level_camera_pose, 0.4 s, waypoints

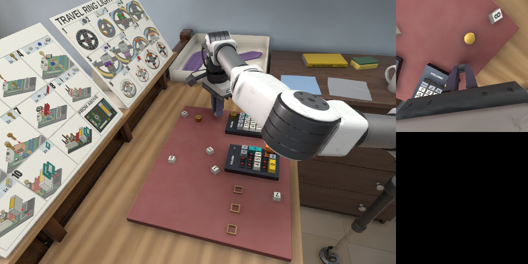R 39 466 621, -1 100 0, -52 0 86, 15. Camera 1387, -4 67 74, 100 6 0
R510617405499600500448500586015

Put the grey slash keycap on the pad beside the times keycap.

R519610372500600499415500553000
